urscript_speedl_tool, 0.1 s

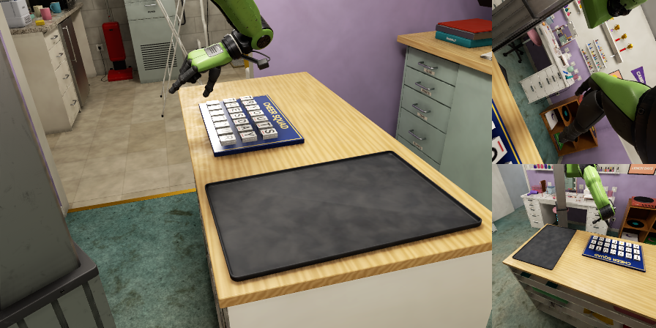R -164 313 980, -56 81 19, -71 -35 -61, 61, tips 15 -5 125, 15 98 126, 7 43 74, -10 40 66. Base. Camera 1344, -3 48 88, 100 7 0

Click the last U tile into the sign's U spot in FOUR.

speedl(in_tool([-0.033, 0.060, -0.023, -0.30, 0.04, -0.10]), a=5)
rq_move(95)
set_thumb([0.000, 0.000, 0.000])
set_index([0.000, 0.000, 0.000])
set_middle([0.000, 0.000, 0.000])
set_ring([0.000, 0.000, 0.000])
set_base([0.000, 0.000, 0.00])
